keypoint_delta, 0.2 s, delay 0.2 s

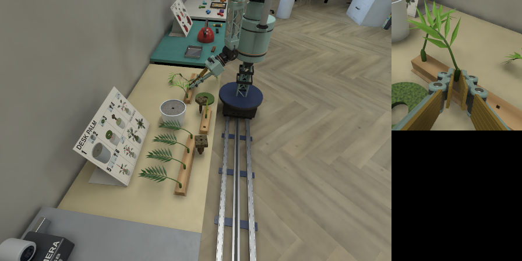R -9 799 1206, -75 59 -30, -36 2 93, 11. Base. Camera 1583, 1 72 69, 100 -2 0

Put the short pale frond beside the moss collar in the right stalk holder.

R500500500505500486495500514 B500500500
